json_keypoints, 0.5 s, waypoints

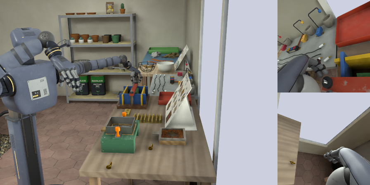R 571 -148 395, 0 0 -100, 100 0 0, 96, tips 15 -12 123, 21 106 124, 4 106 125, -13 107 122, -28 104 102. L 173 877 133, -1 1 -100, -51 -86 0, 38, tips 15 -21 124, 24 -74 126, 6 -74 125, -10 -41 65, -21 -39 60. Base. Camera 1483 -904 704, -56 78 -29, 81 58 -2
{"right": {"points": [571.0, -148.1, 514.9, 513.0, -148.2, 394.9, 629.0, -148.1, 394.9], "thumb": [14.9, -12.0, 123.1], "index": [21.1, 105.6, 124.2], "middle": [4.0, 106.3, 125.3], "ring": [-12.5, 106.7, 121.6], "little": [-28.1, 104.4, 102.2]}, "left": {"points": [174.0, 876.6, 253.1, 158.5, 852.3, 133.0, 188.1, 902.3, 133.2], "thumb": [14.9, -20.5, 124.4], "index": [23.8, -73.5, 125.7], "middle": [5.9, -73.6, 125.1], "ring": [-9.8, -41.0, 65.2], "little": [-21.1, -39.3, 59.5]}, "base": [0.0, 0.0, 0.000]}

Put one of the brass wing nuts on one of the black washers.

{"right": {"points": [571.0, -148.3, 514.9, 513.0, -148.3, 394.9, 629.0, -148.2, 394.9]}, "left": {"points": [199.9, 824.9, 314.7, 184.3, 803.3, 194.6, 214.6, 848.1, 194.9], "thumb": [15.1, -23.3, 124.4], "index": [23.8, -71.0, 125.6], "middle": [5.9, -71.7, 124.6], "ring": [-9.8, -39.8, 66.4], "little": [-21.1, -38.3, 59.5]}, "base": [0.2, 0.0, 0.000]}
